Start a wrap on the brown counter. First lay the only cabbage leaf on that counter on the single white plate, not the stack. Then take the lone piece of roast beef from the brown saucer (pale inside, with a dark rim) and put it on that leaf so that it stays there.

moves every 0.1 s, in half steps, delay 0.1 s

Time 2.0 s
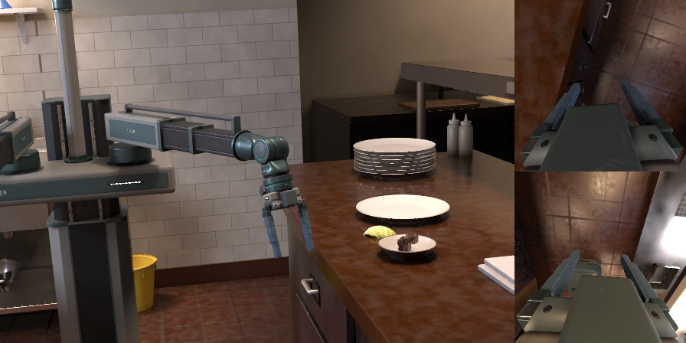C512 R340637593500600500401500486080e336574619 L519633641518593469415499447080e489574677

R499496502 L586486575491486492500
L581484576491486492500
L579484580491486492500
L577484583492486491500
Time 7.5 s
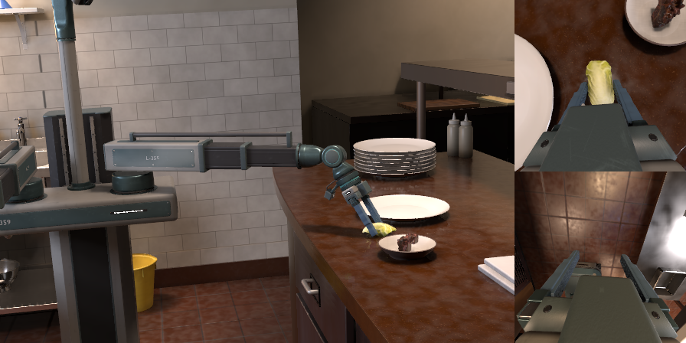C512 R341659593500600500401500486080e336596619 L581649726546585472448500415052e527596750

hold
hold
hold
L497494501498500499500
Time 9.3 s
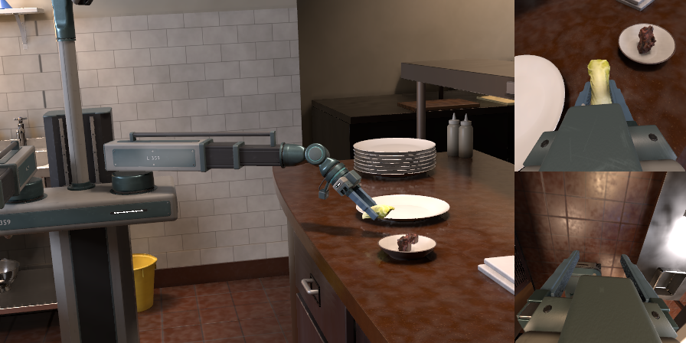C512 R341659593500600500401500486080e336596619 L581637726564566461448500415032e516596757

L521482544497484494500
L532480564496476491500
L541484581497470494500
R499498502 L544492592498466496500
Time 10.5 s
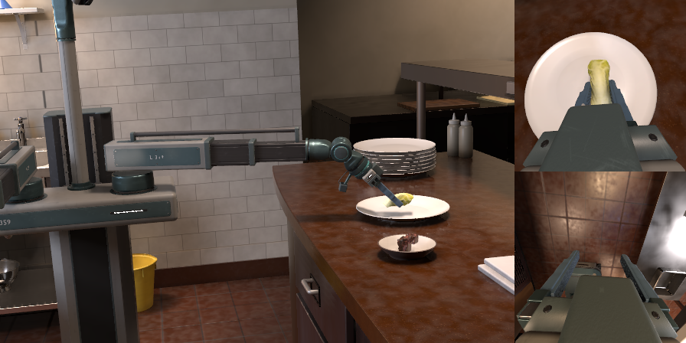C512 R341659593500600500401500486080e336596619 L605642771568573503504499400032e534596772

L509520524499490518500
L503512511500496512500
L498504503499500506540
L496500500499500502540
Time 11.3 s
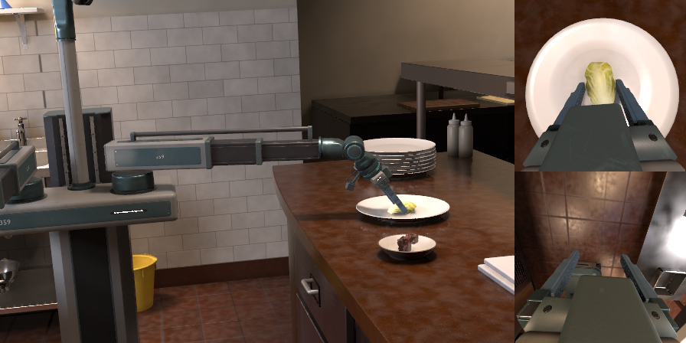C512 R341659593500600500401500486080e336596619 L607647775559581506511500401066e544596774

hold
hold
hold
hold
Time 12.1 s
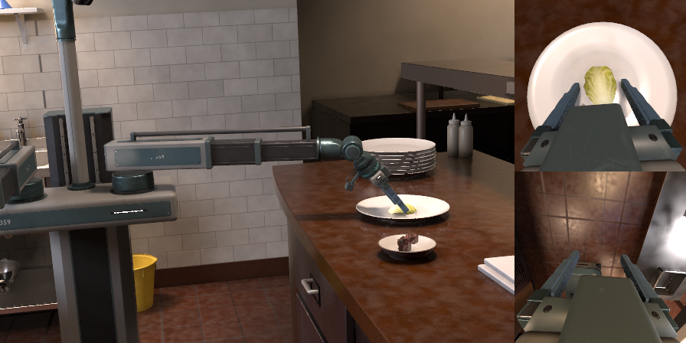C512 R341659593500600500401500486080e336596619 L607645775562578506511500401080e543596774

L496456502504500472500
L498462503501500478500
L499474502501500487500
L499486502
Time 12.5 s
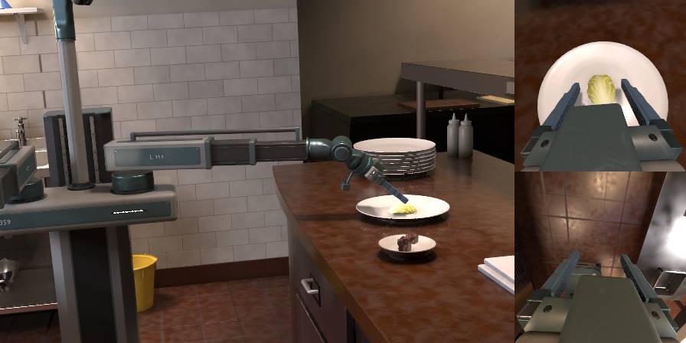C512 R341659593500600500401500486080e336596619 L607638775575566508511500401080e535596773

hold
hold
L495496481500504500476
L491494456498510499500
L485494425499516497500
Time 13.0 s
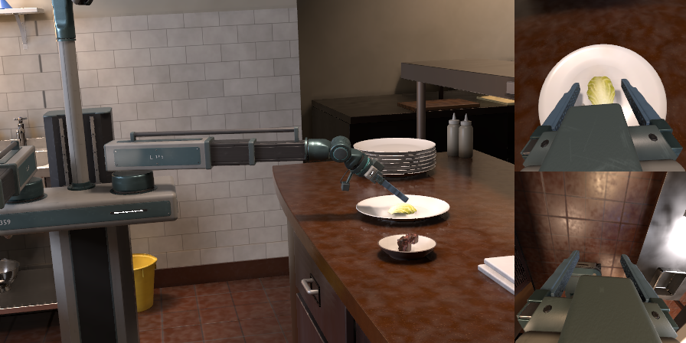C512 R341659593500600500401500486080e336596619 L607637773576565507509500400080e534596772

L481494404501522498500
L478494393501524498500
L479494391498522499500
L479494391498522499500
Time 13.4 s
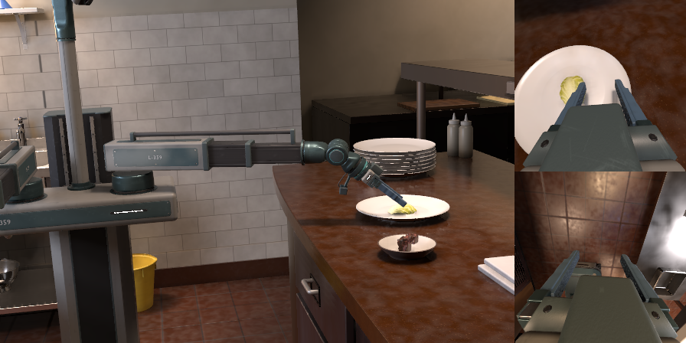C512 R341659593500600500401500486080e336596619 L603636754577564496495500400056e530596762

L481494392498524499500
L480494394498524499500
L478492393499524497500
L479492391499524497500
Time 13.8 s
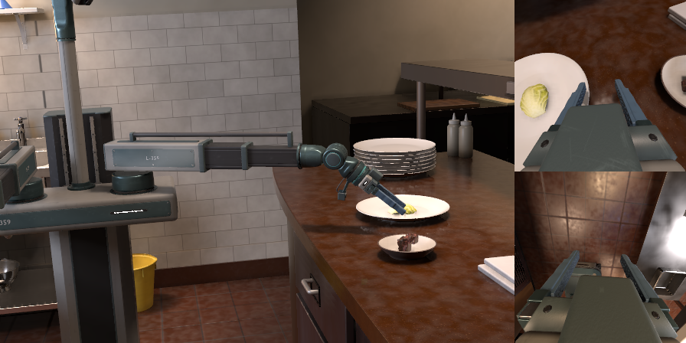C512 R341659593500600500401500486080e336596619 L599636731575563483478500402056e528596749

L479494391498524499500
L480494394498522499500
L480494394498522499500
L478492393498524499500
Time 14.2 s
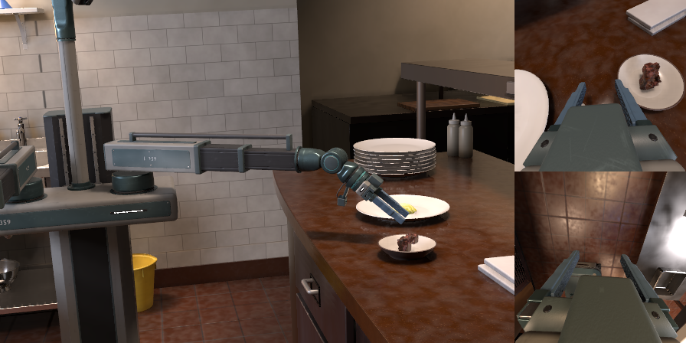C512 R341659593500600500401500486080e336596619 L595635707572562470462500407056e526596735

L479492396499524497500
L484494419499518497500
L488494445498512499500
L494494471
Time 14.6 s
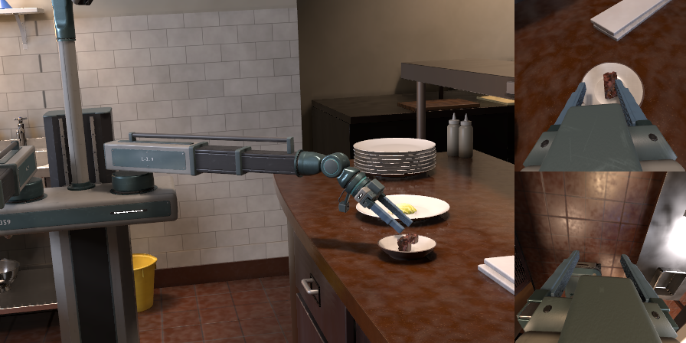C512 R341659593500600500401500486080e336596619 L591635686567562459448500414056e526596723

L496496491500504500500
L497496501500502500500
hold
hold
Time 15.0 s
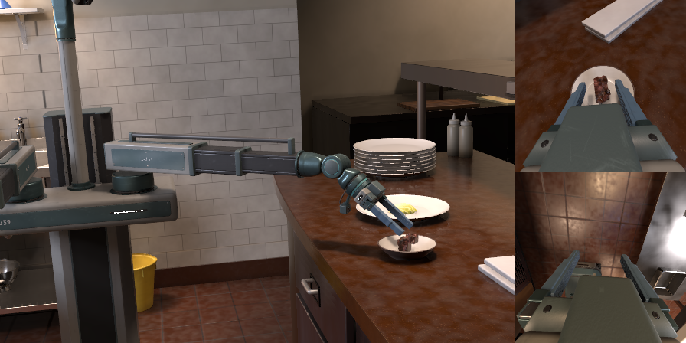C512 R341659593500600500401500486080e336596619 L591635681566561457445500416056e526596720

hold
L502504501502498504500
L503516499506494510500
L505528496509490517500
L507536495513490521500
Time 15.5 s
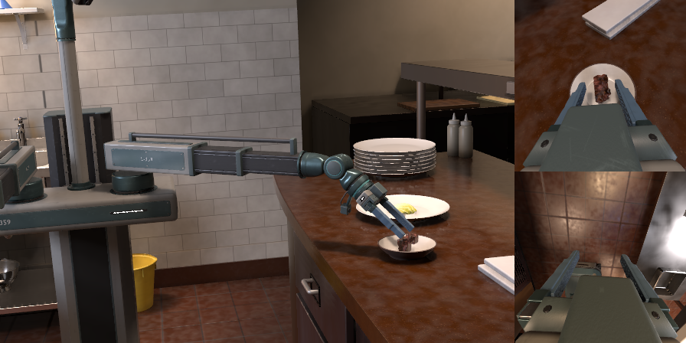C512 R341659593500600500401500486080e336596619 L591638681564566460448500415056e528596719

L507532495513492521500
L505524496511494518500
L499514497506498513500
L498506499
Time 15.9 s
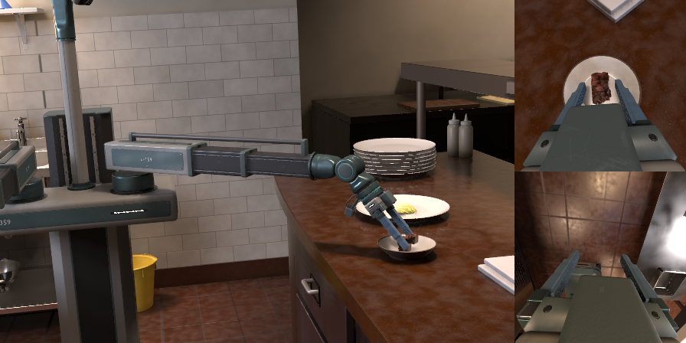C512 R341659593500600500401500486080e336596619 L593645680556577470453500412056e535596712

L499500502501500503500
hold
hold
L499496502500500500472
hold
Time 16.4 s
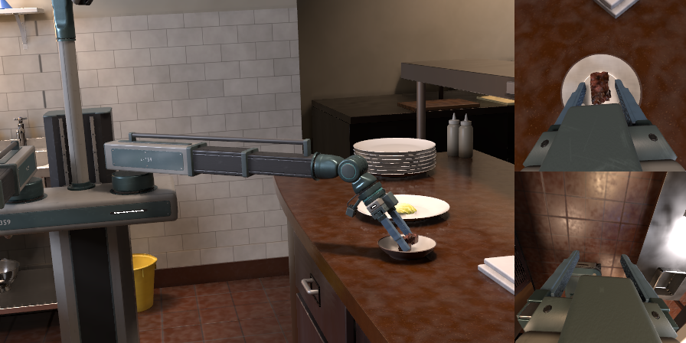C512 R341659593500600500401500486080e336596619 L593646680554579470452499412056e537596711

hold
hold
hold
hold
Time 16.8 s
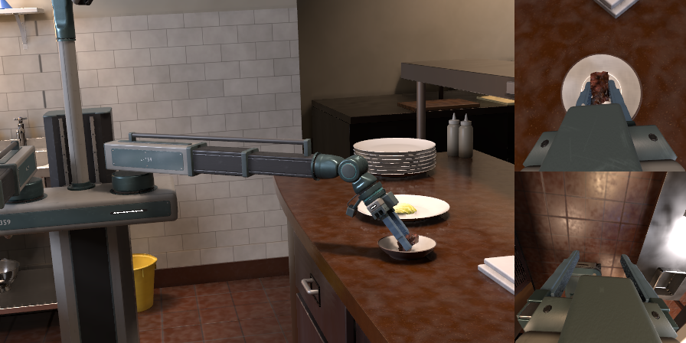C512 R341659593500600500401500486080e336596619 L593646680554579470452500412030e537596711

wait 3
L497494501
R497488501e500492500 L497486501e498492499
R497472501e500476500 L497472501e501476498
R499456502e500462500 L498456503e500462500
R499444502e500456500 L498442503e496456502
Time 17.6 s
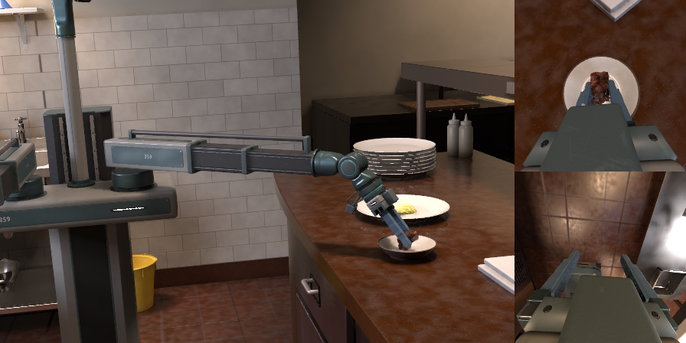C512 R341656593500600500401500486080e336594619 L593642679554579470452500412029e537594711

R499436502e500454500 L499434502e491454504
R497440501e500456500 L497440501e495456501
R497440501e500456500 L497444501e498456499
R496440502e500456500 L499444502e498456499
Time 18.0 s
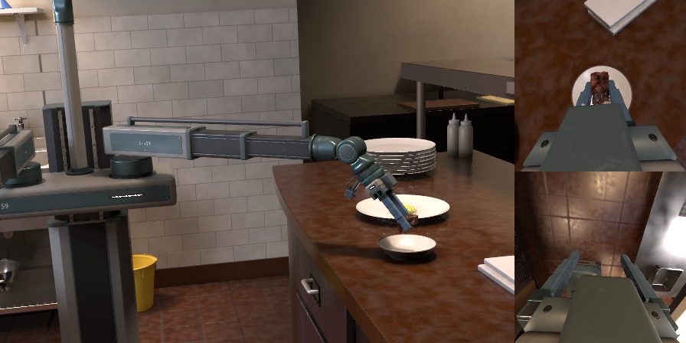C512 R341645593500600500401500486080e336584619 L593631680555578470452500412029e536584711

R498444503e500456500 L499448502e501456498
R499456502e500460500 L496460502e505460496
hold
hold
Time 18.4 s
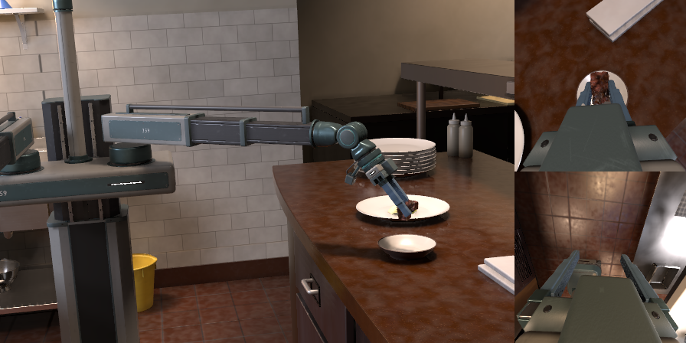C512 R341636593500600500401500486080e336574619 L593623680554579470453500412029e536574711

L499498502
hold
hold
L501502523502506504500
L503510550506512510500
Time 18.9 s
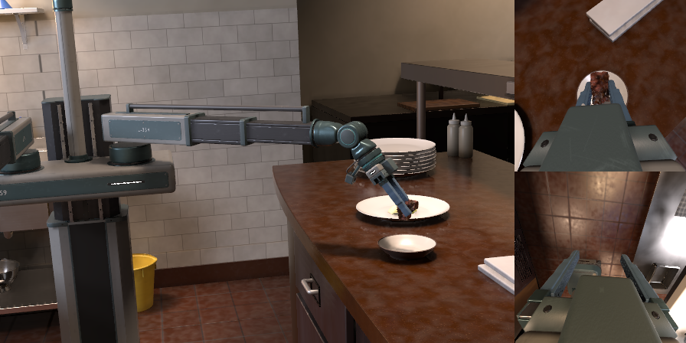C512 R341637593500600500401500486080e336574619 L593623680554579470452500412029e537574711

L510520579509518517500
L512524599514524520500
L514524609516526521500
L512524613518526522500
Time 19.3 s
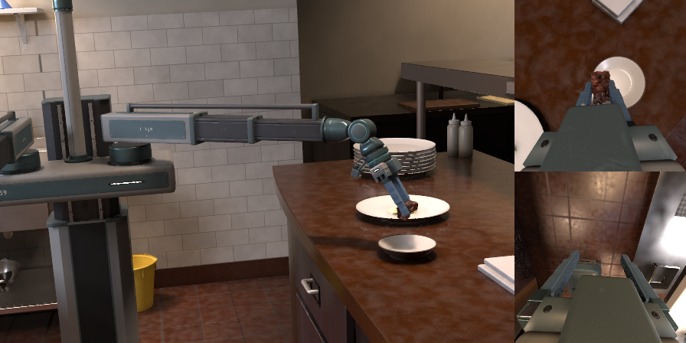C512 R341637593500600500401500486080e336574619 L595628695542586470442500419029e546574724

L512522613519526523500
L513518614520526521500
L513514614521526519500
L513512614522526517500
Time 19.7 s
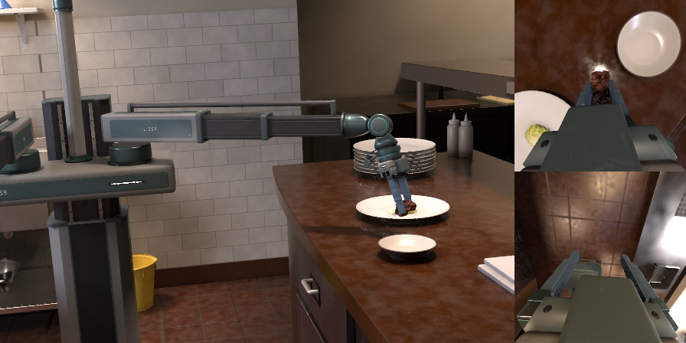C512 R341636593500600500401500486080e336574619 L599633719522595476427500432029e560574741

L513508614523528516500
L513506614523528516500
L513502614526526515500
L513498614527526513500
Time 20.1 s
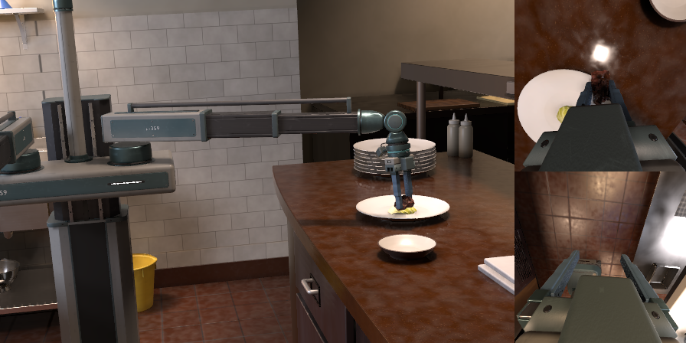C512 R341636593500600500401500486080e336574618 L602636743506599490414500448029e573574754

L513496614525526512500
L513492611525524509500
L510490591521520507500
L507490564516516504500
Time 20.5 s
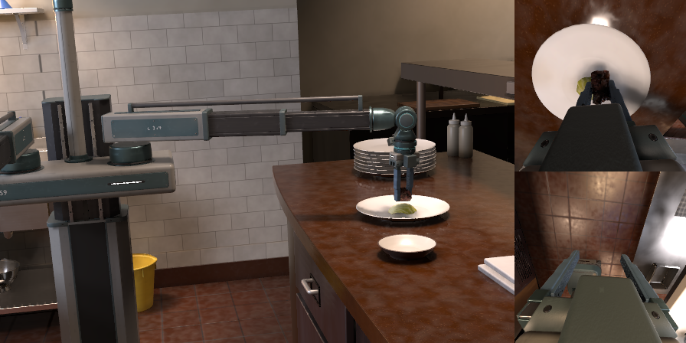C512 R341636593500600500401500486080e336574618 L606636767497600508406500465029e582574765

L503492534510508503500
L499494513
L498494503
hold
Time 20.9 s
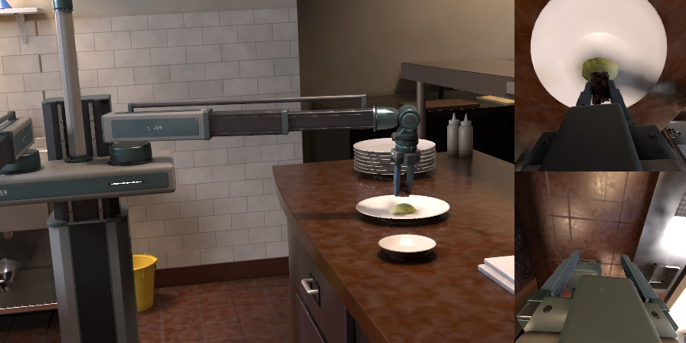C512 R341636593500600500401500486080e336574618 L607636776495599516404500472029e584574768

hold
L496496500
L494496499
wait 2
L496496502
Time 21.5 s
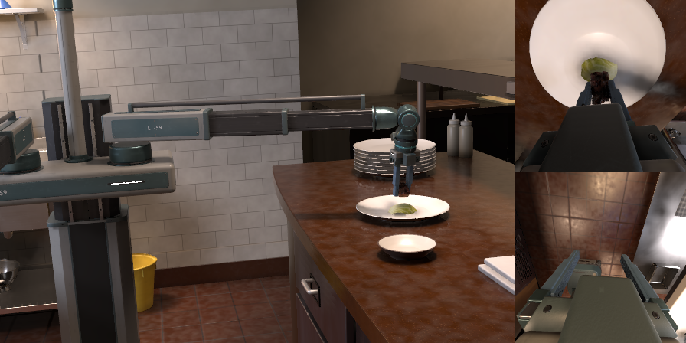C512 R341636593500600500401500486080e336574618 L606636776495599516404500472029e584574768

hold
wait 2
R496502502 L499500502
R496514502e500518500 L497512501e498518499
R497530501e500532500 L497528501e498532499
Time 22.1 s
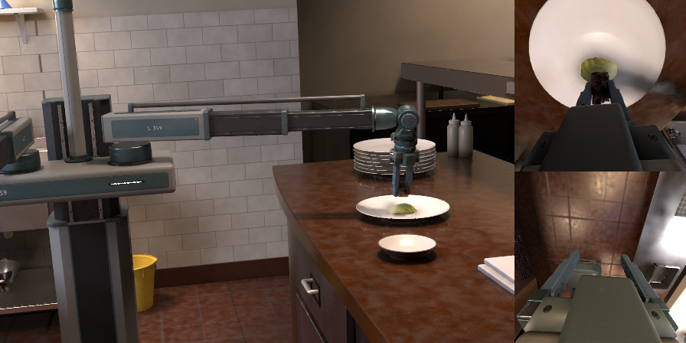C512 R341637593500600500401500486080e336574619 L606636776495599516404500472029e584574768

R499536502e502538501 L497534501e498538499
R499530502e502532501 L499528502e500532500
hold
hold
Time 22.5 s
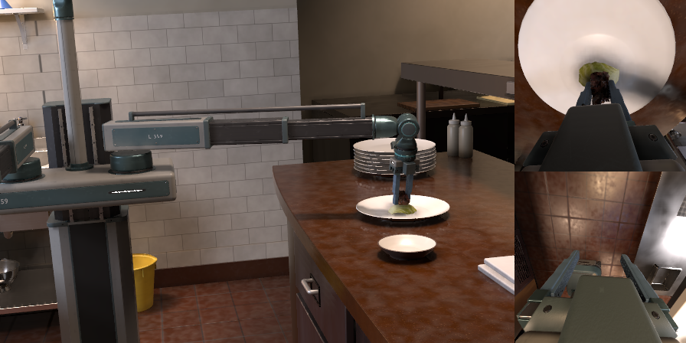C512 R341644593500600500401500486080e336581619 L606643776495599516404500472029e584581768

hold
L497496501500502500531
hold
hold
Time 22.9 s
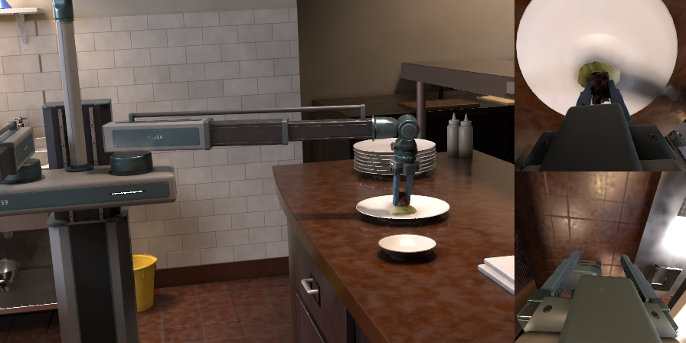C512 R341644593500600500401500486080e336581619 L606643776495599516404500473029e584581768

hold
hold
hold
L498498503495498497500
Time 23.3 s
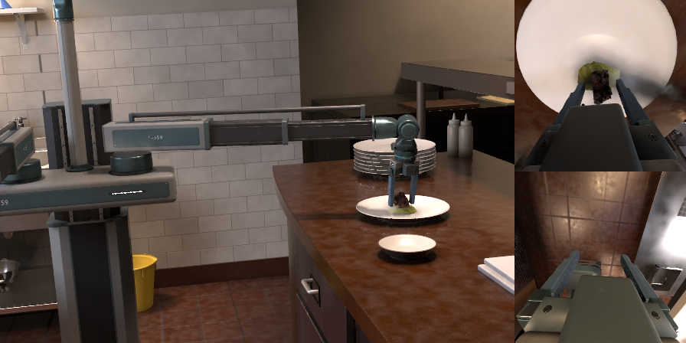C512 R341644593500600500401500486080e336581619 L606643776495599516404500473060e583581768

L497500505489498496500
L496502507479500493500
L496500507468500491500
L496496511463500488500
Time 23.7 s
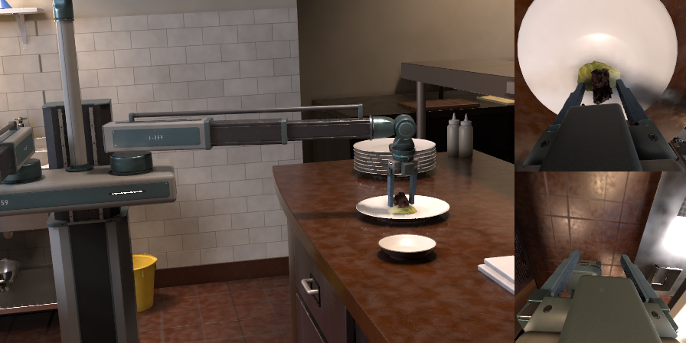C512 R341644593500600500401500486080e336581619 L606644776498600508404500472060e581581773

L496490511463500488500
L493484512462500490500
L494478515462500490500
L490472529463500488500
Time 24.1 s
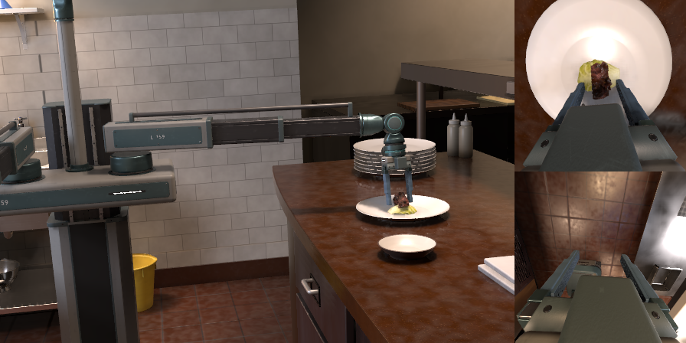C512 R341644593500600500401500486080e336581619 L605643778506598481404500472060e576581790

L486466545463500488500
L480462560462500490500
L476456574462500490500
L476456574467500490500
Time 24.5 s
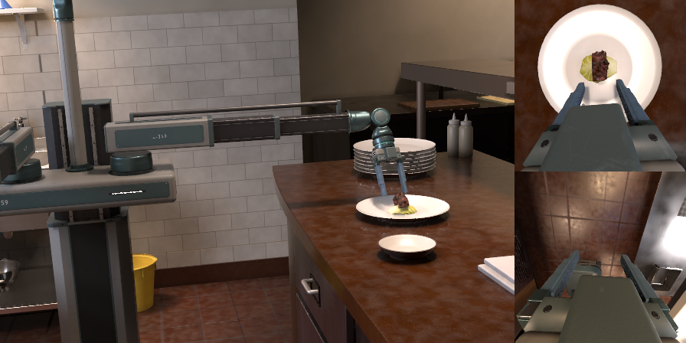C512 R341644593500600500401500486080e336581619 L603637787513588455404500472060e569581812

L480462560474500492500
L487474539484500496500
L495486518492500498500
L498494503498500499500
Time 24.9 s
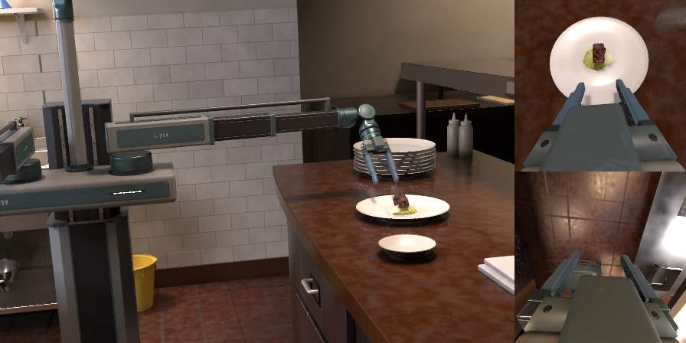C512 R341644593500600500401500486080e336581619 L599630800518577439404500472060e563581831

hold
hold
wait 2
L496496500
hold
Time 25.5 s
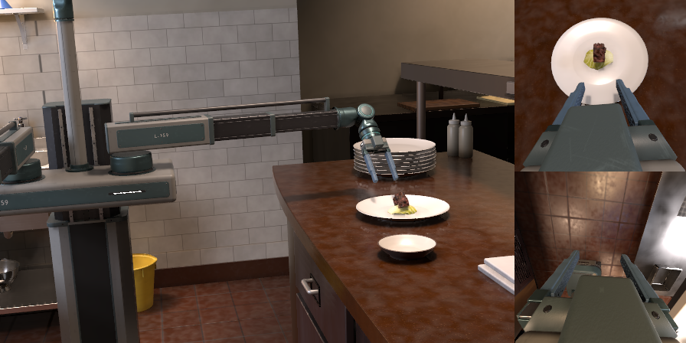C512 R341644593500600500401500486080e336581619 L599629800518577438404500472060e563581832

hold
hold
hold
hold
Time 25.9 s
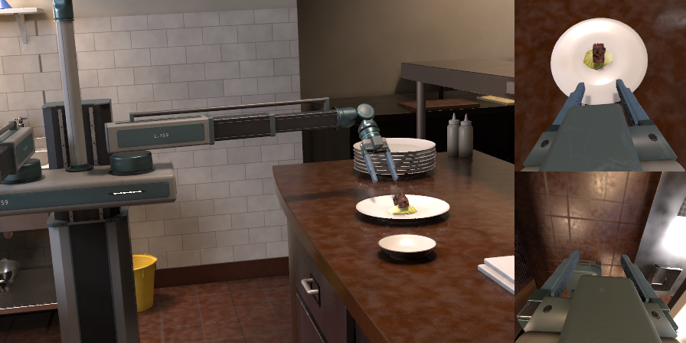C512 R341644593500600500401500486080e336581619 L599629800518577438404500472060e563581832

hold
hold
hold
hold
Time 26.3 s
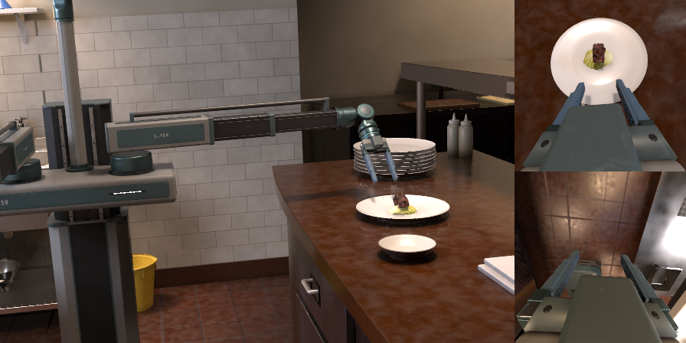C512 R341644593500600500401500486080e336581619 L599629800518577438404500472060e563581832

hold
L497496501
done
